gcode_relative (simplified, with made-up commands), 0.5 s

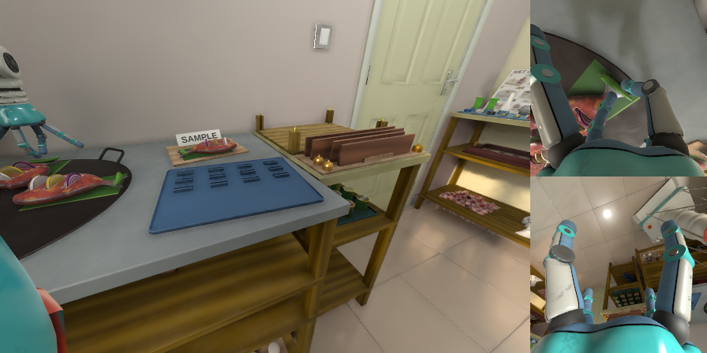R 301 -379 313, 0 0 -100, 0 100 0, 126, tips 0 -73 123, 72 0 123, 0 72 123, -72 0 123. L 138 862 38, 1 0 -100, 47 88 1, 13, tips 0 14 123, 96 0 108, 0 -13 123, -93 0 111. Base. Head 40 27. Camera 147 59 222, 68 57 -45, 64 -77 0

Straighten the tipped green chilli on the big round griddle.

T2 G91 G1 X1.3 Y-0.8 Z-4.9 A0.0 B0.0 C0.0 S13.5
